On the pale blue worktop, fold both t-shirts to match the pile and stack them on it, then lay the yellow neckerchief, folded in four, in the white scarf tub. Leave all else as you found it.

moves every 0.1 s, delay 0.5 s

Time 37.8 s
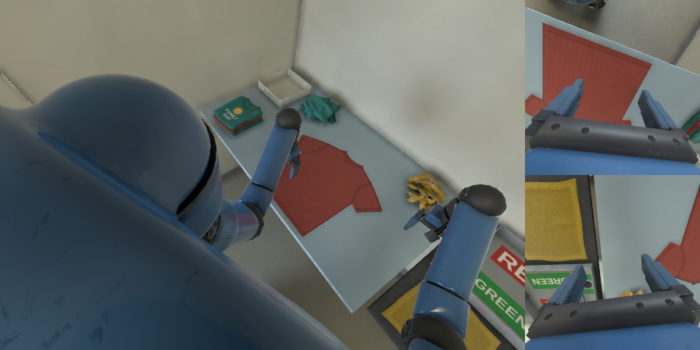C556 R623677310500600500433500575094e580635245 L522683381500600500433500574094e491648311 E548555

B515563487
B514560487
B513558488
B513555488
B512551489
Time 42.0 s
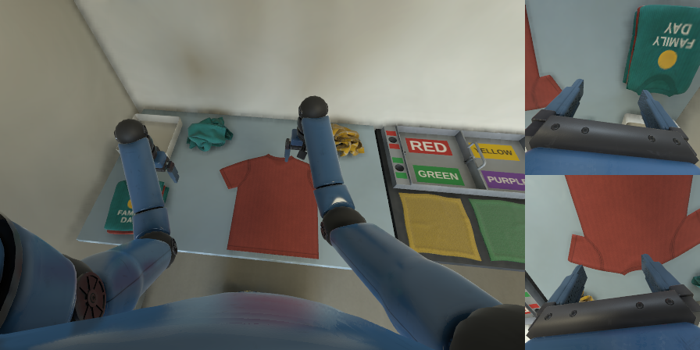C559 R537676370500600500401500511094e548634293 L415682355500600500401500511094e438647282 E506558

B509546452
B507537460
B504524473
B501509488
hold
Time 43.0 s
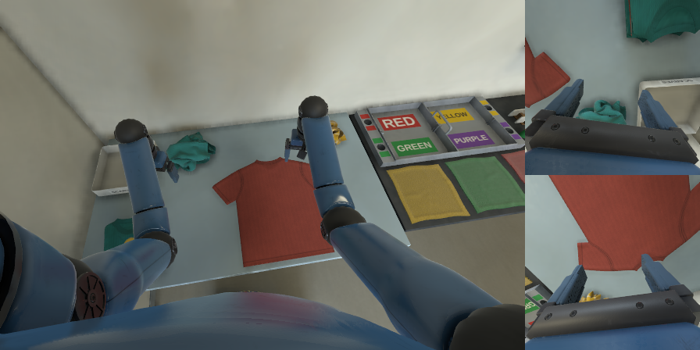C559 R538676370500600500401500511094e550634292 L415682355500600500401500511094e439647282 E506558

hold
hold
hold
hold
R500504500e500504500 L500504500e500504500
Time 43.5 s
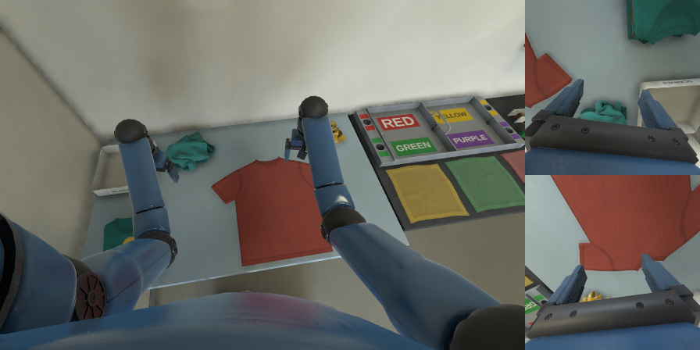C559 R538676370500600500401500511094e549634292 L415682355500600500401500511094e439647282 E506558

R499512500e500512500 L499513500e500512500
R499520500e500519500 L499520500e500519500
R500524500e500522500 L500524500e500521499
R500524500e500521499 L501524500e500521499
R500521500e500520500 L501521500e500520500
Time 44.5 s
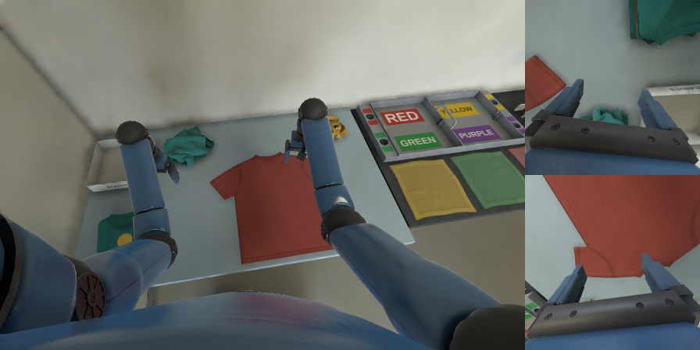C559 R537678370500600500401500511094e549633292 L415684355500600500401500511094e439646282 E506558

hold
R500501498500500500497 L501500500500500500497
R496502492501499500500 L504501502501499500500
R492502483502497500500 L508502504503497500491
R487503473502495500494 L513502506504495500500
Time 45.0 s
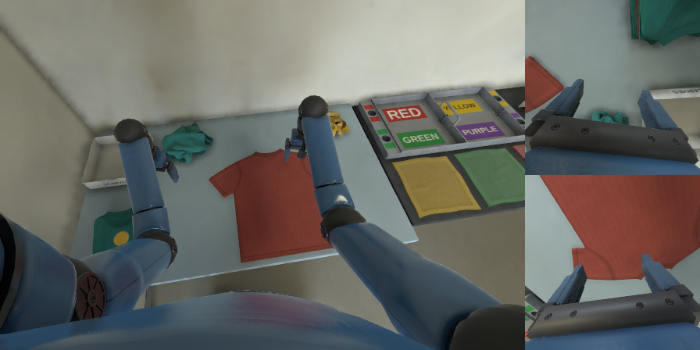C559 R537676370500600500401500511094e549634293 L415682355500600500401500511094e439647282 E506558

R483505466503494500489 L517503507505494500495
R480506464504493500500 L518504508506493500500
R480507464503493500494 L519504508505493500494
R480507465503493500500 L519505508505493500500
R479508465503493500494 L519505508506494500494
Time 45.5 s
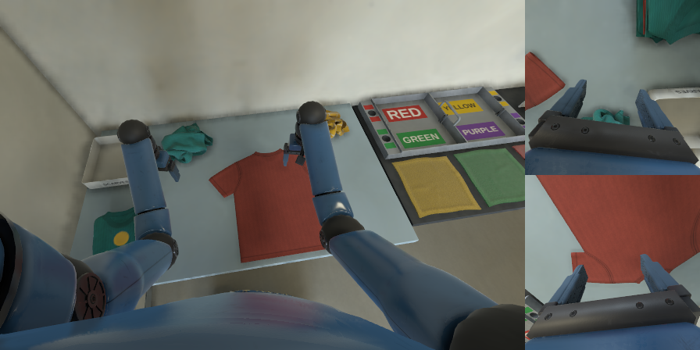C559 R534677363500600502400500506085e548639285 L418683356500600503400500506085e440647281 E506558

R479508465503493500500 L520505507506494500500
R479508465503494501495 L520505506506493500495
R478509466502495501500 L520506505505495500500
R478509466500496500495 L521506504505497500495
R478510466498498500500 L521507504505498501500
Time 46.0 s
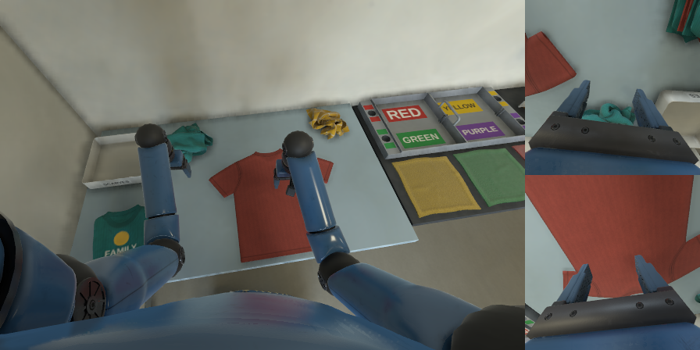C559 R523681343499600509400500493068e547649266 L429685361499599514400499493068e444649278 E506558

R477511465497499500495 L521507505505499501495
R477511465496500499500 L521507505505500500500
R477511466495500499495 L522507505505500500495
R477512467495500500500 L522508505505500501500
R477513467496500500496 L521508504505500501496
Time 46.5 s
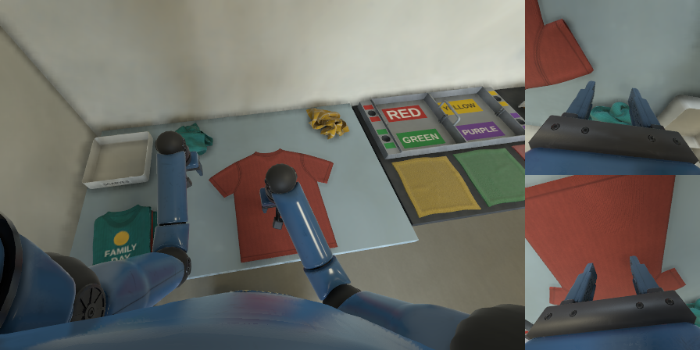C559 R512685326498599512401500485058e548653254 L439689364497597522401500485058e448651274 E506558

R478512470497500500500 L520508503505500500500
R481510475497500500500 L518507503504500500500
R485508481497500500500 L513505503503501500500
R489506487 L509503502502501500500
R495503493 L505502501501500500500
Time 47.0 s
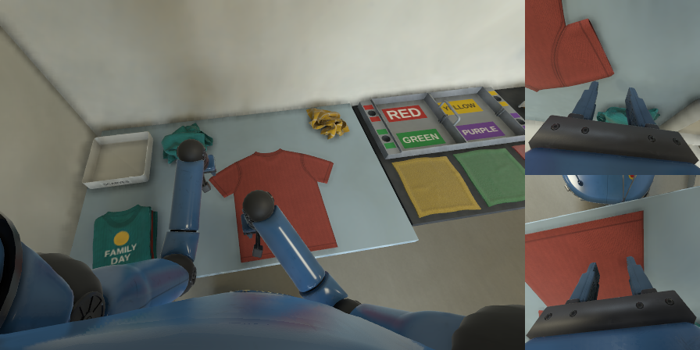C559 R498692305500600504401501484044e549654245 L452693367495595532401500484044e452652269 E506558

R499501498499500501500
hold
hold
hold
hold
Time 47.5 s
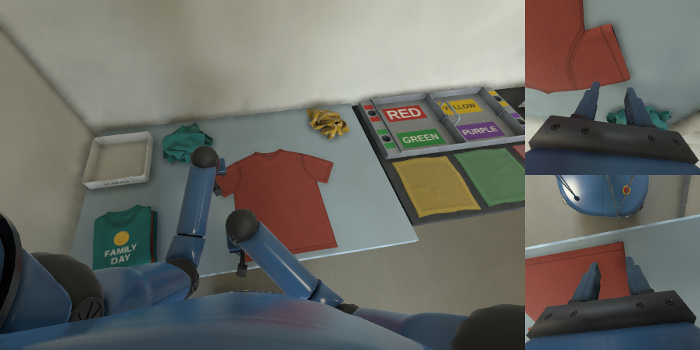C559 R490696296501600501401501484044e549654243 L459696368494593537401500485044e453652268 E506558

R499499500
hold
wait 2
R500505499 L500504501
R501510499 L500509501
R502514498 L500514502
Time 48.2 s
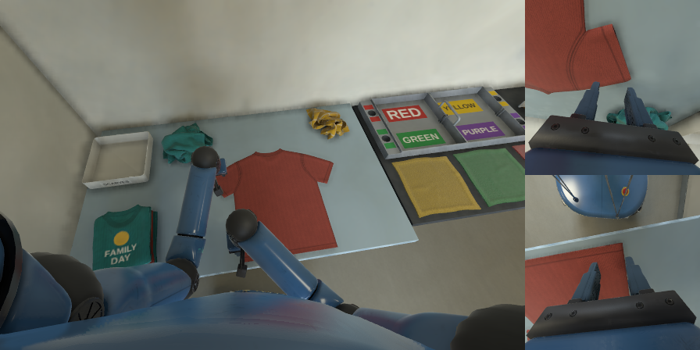C559 R490696296500600500401500485044e549654244 L459696368495593537401500485044e453652268 E506558

R503518498 L500517502
R502518498 L500517502
R502515499 L500515502
R501510499 L500511502
R501507499 L500507501
R501504499
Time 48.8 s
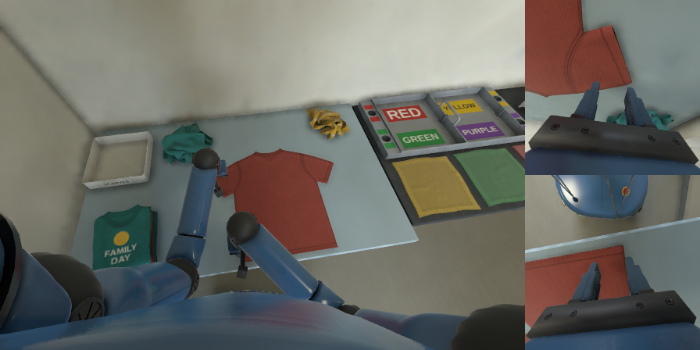C559 R491701295500600500401500485044e550654242 L459701369495593537401500485044e453652268 E506558

R501501500500500500497 L500501500500500500497
hold
hold
hold
hold
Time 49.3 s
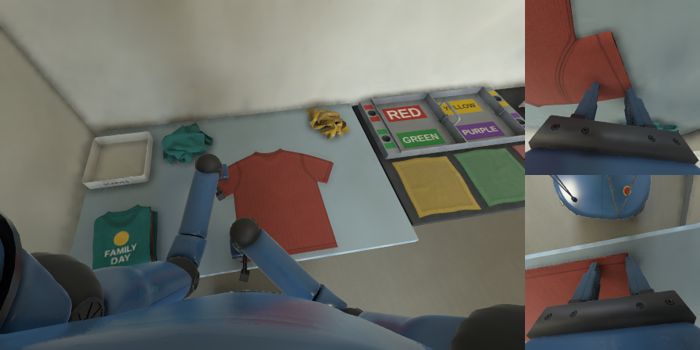C559 R491708295500600500401500485044e551654241 L459707370494593537401500485044e453652269 E506558

hold
R500501500
hold
R500501500
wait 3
R500502500
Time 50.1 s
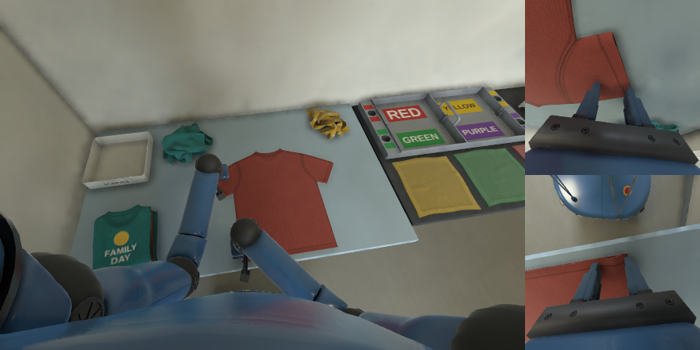C559 R492708295500600500401500485041e551654242 L459707370494593537401500485041e453652269 E506558

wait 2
R501502500500500500490 L501502500500500500490
R502502500500500500490 L503502500500500500490
R503502500500500500490 L504501500500500500490
R504502501 L504501500
R504502501500500500490 L504502500499500500490
R504502501500500500490 L504502500499500500490
R504502501500500500490 L504501501500500500490
R504502501500500500490 L504501501500500500490
R504502501500500500491 L504502500500500500490
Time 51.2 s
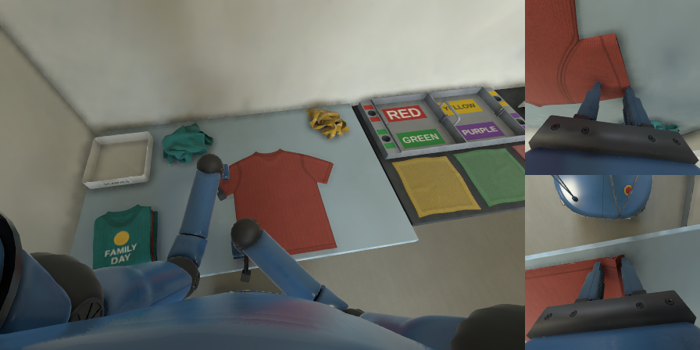C559 R493708295500600500401500485031e551654241 L460707370494592538401500485031e453652269 E506558

R504502500500500500494 L504502500500500500494
R504502500
L502501500
hold
hold
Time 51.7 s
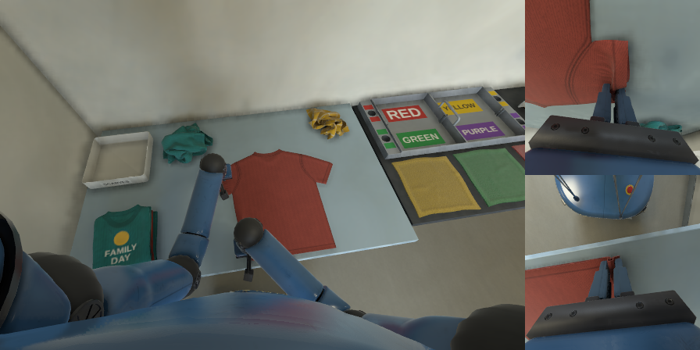C559 R495708296500600500401500484009e552655241 L462707371494593537401500484009e454652270 E506558

hold
R501499500499500501500 L502494500
R501496500499500502500 L504485500
R501493500500500503500 L507477501500500501500
R501490500500500504500 L510472501500500502500
R502489500499500505500 L514471501501500502500
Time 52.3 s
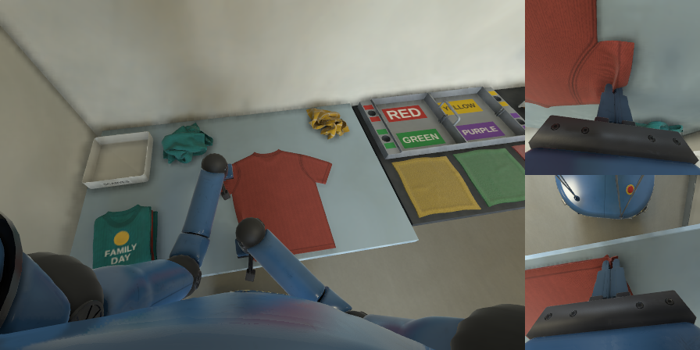C559 R495708296500600500401500485004e553655240 L463707371494593537401500484004e454652270 E506558

R503489501499500505500 L517473502501499502500
R504491501499500506500 L521477503501499503500
R505493501499500507500 L525481504501499504500
R507494501499500507500 L528485504502499504500
R508494501499500507500 L530488505502500504500
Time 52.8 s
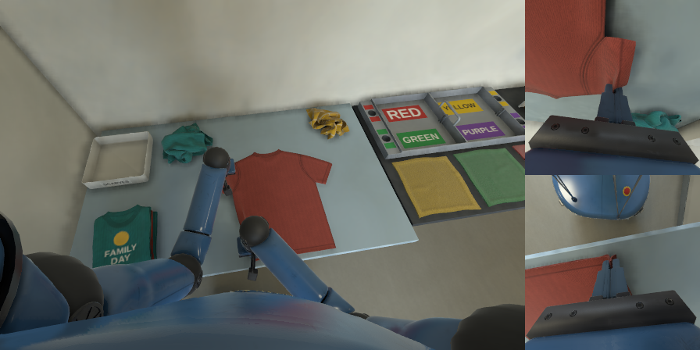C559 R496705295495600499401495485004e555655239 L466696371492592538401498484004e456651271 E506558

R508496501499500507500 L530492504501500504500
R508497501499500508500 L531495504501499504500
R508499501499500508500 L531499505502499504500
R508501501499500509500 L530504505502500504500
R508503502498500509500 L529509504502500503500
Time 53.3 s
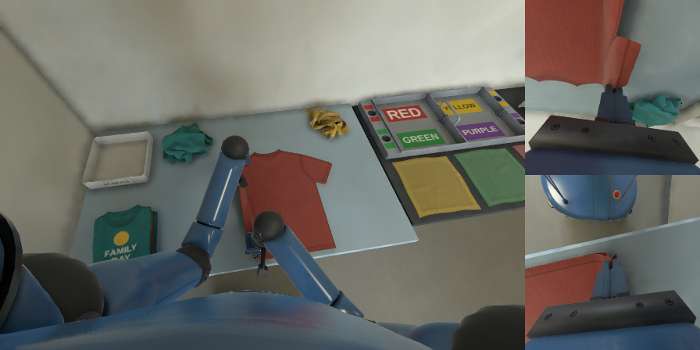C559 R498701296484599497403483485004e557655236 L478686372486591540402493483004e460650275 E506558

R508504501498500509500 L528512504502499503500
R507505501499500509500 L527514504502499504500
R507506501499500509500 L526516504501500504500
R507506501499500509500 L523520503501500504500
R506506501499500509500 L520523503501499504500
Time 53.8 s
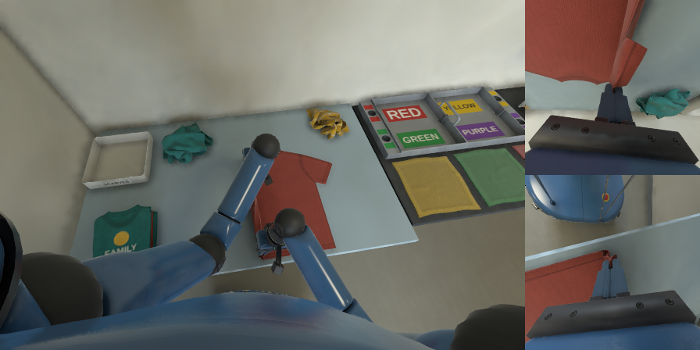C559 R503700297468595495406468485004e560655230 L495685375479588542403485481004e469646281 E506558

R505506500499500508500 L516522502501499503500
R503505500499500507500 L512520502500500502500
R502503500499500505500 L508516501500500502500
R502502500499500503500 L505511500
R501502500 L502506500
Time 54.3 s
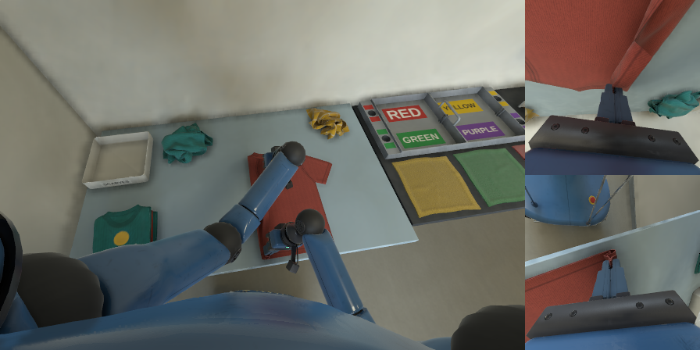C559 R507703297451587493414450486004e561654226 L510695377470585544405477479004e481639288 E506558

L501501500500500500500
L500499500
hold
hold
R500499500500500500519 L500500500500500500520
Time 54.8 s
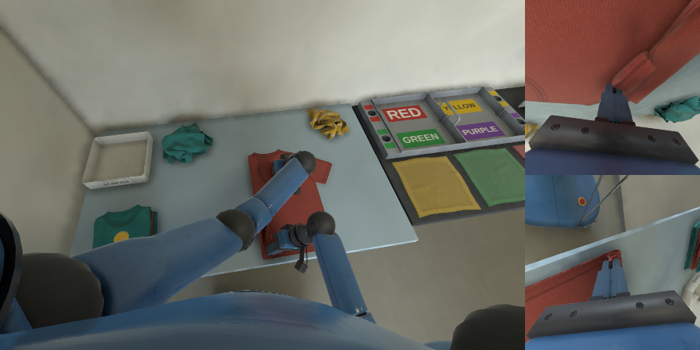C559 R509705297442581491420441487004e560654225 L516704378467583545406474478004e487634292 E506558

hold
R501498500500500497500 L501500500500500498500
R503498500501500494500 L503501500501501496500
R505499501502500493500 L504501501501502495500
R506499500501500492500 L505500501501502494500
R505500500501500492500 L505501501501501495500
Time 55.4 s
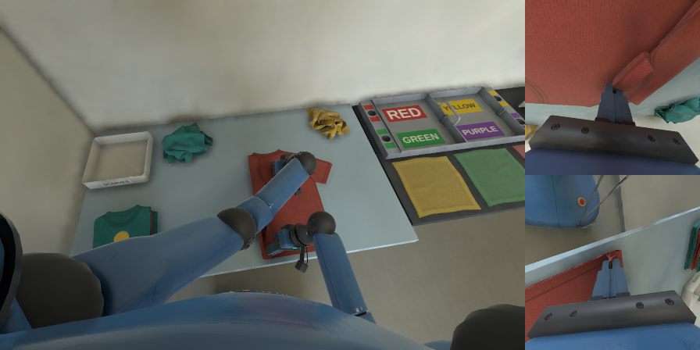C559 R509705298442581491420442487004e560654225 L516704378466583545406474478004e487634292 E506558

R505501501501500492500 L506501501502501495500
R508502502502500491500 L509501501502502494500
R511502502502500489500 L511501501502502493500
R514502502502500488500 L513500502503502493500
R515501502502500487500 L516500502503502493500
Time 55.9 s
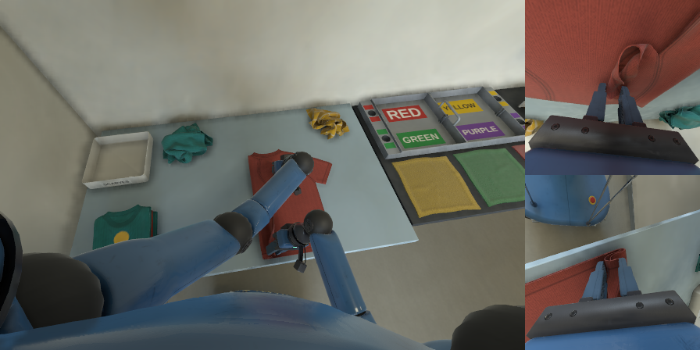C559 R511704298452588492413452487023e560654225 L518704378475585546404482480024e485636290 E506558

R517499503502500488500 L520498503503503493500
R520496503502500489506 L522495503503503493505
R519491503502500491500 L516490501501502494500
R516486504502500493511 L507485499499501496511
R512482504503500495500 L501480497497500498500
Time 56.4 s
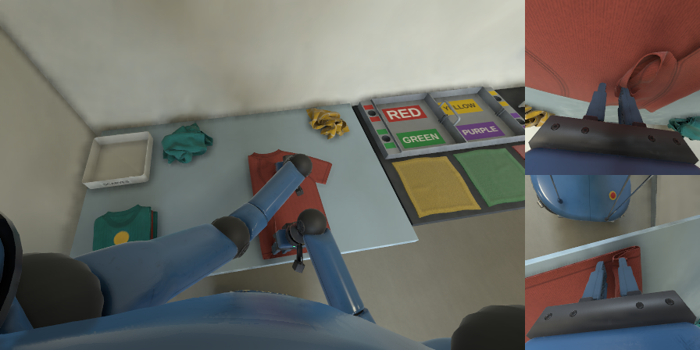C559 R518706299473596496405473485023e561654226 L525705379487585551402496483024e483638288 E506558

R509479503503500497509 L498477495497500499515
R506478503 L497476495497500499500
R504479504501501499500 L496478495497500500500
R502481503501500499500 L496479496498500500500
R501484502501500499503 L496482496498500500503
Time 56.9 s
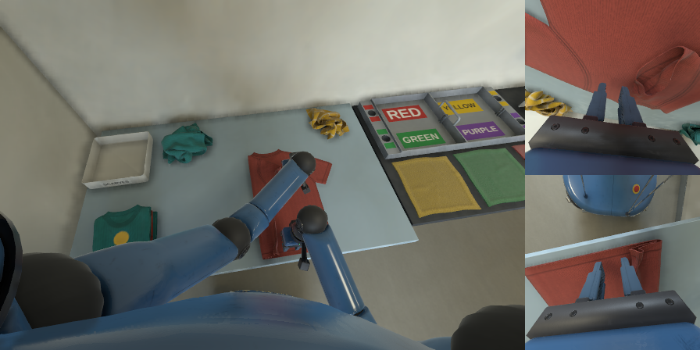C559 R527700301488599500402488484034e561654227 L531698380497586552401505486035e483638287 E506558

R500488501 L497486497
R500491501501500500500 L498491498499500500500
R500495500 L499496498
L499498499
hold
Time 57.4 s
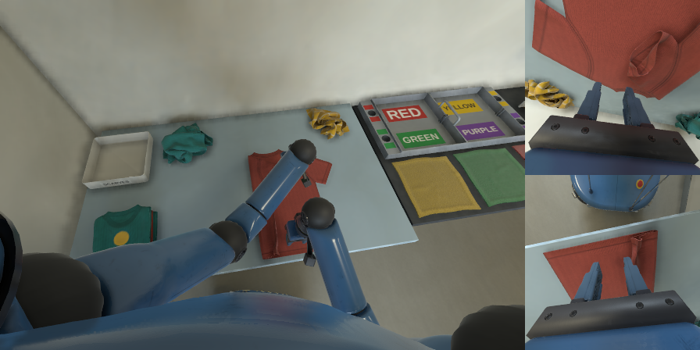C559 R529689303490599503402491484042e560655229 L530686377498588548401505486042e481640286 E506558

hold
B500500501
B500495505
B500487514
B501477525
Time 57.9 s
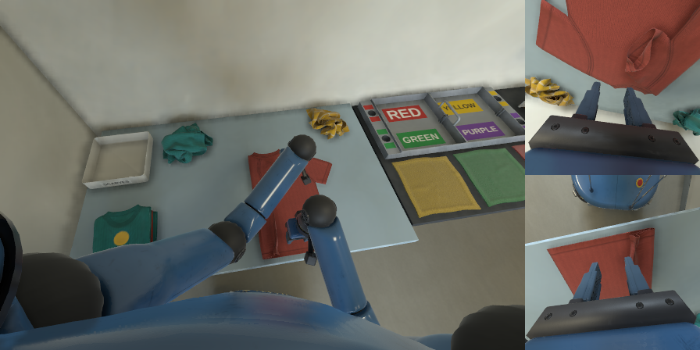C559 R529686303490599504402491484042e560655229 L529684376498588547401505486042e481640286 E506558

R503500500500500500500 B501468534
B501460541
B502454548
B503450554
B503447557
B503445559
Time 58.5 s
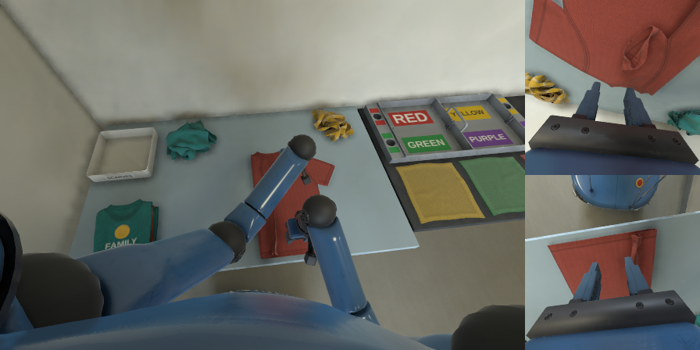C559 R530686303491600504402492484042e561655229 L529684376498588547401505486042e482640286 E506558

B503445559
B503448557
B503452553
B503456547
B502462540
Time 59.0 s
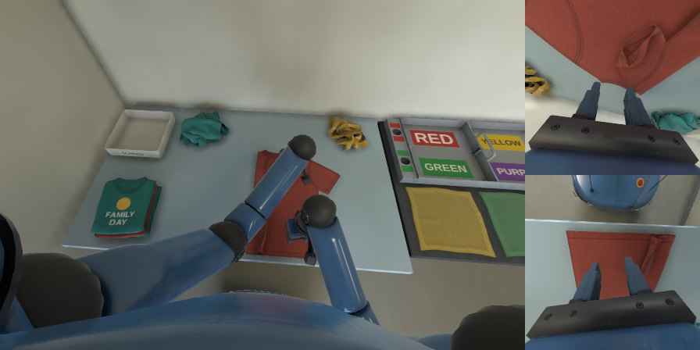C559 R529686303491599504402491484042e560655230 L529684376498588547401505486042e481640286 E506558

B501470533
B500479524
B500489513
hold
hold
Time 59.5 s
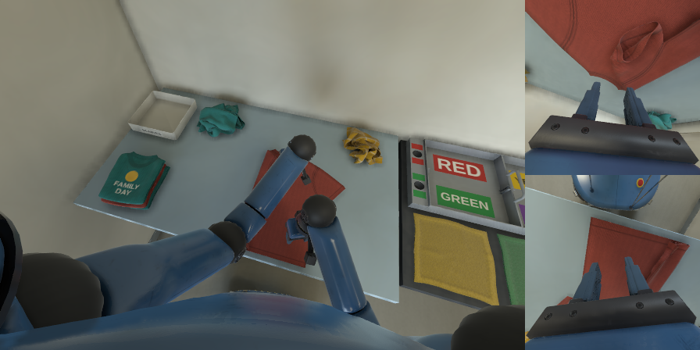C559 R529686303490599504402491484042e559655230 L529684376498588547401505486042e481640286 E506558

hold
hold
hold
hold
hold
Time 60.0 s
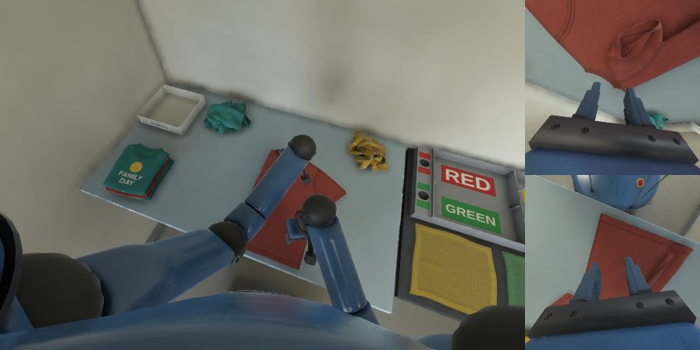C559 R529686303491599504402491484042e560655230 L529684376498588547401505486042e481640286 E506558

hold
hold
R509500503501502499500 L497500492498502500500
R521500507502504498497 L495500482497504500497
R532500510503506498500 L492501472495505500500
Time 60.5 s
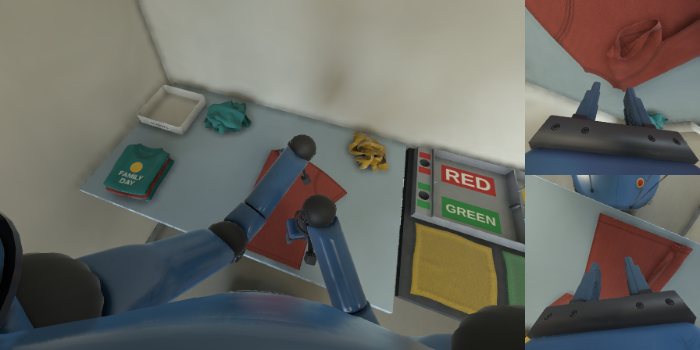C559 R529686303491599504402491484042e559655230 L529684376498588547401505486042e481640286 E506558

R538500513504507497500 L490501466493507500500
R541500515504508496500 L490501463492508500500
R541500517504508496497 L490502462492508501497
R539501520505509495500 L490503460492509501500
R537501522505510495500 L490503458491509500500
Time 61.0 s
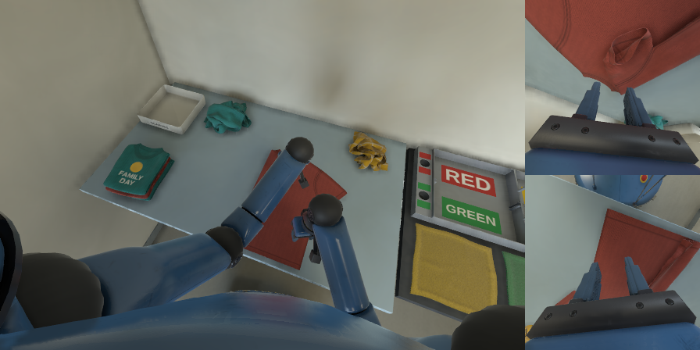C559 R535686305492600506401493488042e560655229 L527684371500590544401505490041e479642283 E506558

R531501525505510495500 L490503457490509500500
R525502528505510495497 L491504456490509501497
R518503531505508497500 L493505456492508502500
R514503533506506499500 L496506456494507502500
R512505532506506500500 L501507456494506503500
